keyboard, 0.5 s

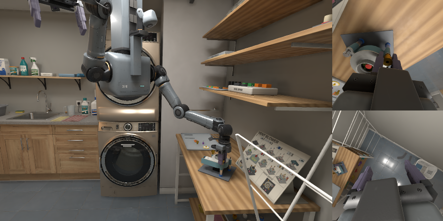R -280 -130 488, 30 90 -31, -72 0 -69, 94. L 368 514 998, 0 100 0, -77 0 -64, 25. Base. Camera 1515, 1 19 98, 100 -3 0

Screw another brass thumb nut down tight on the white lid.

L> a1 e62 x25
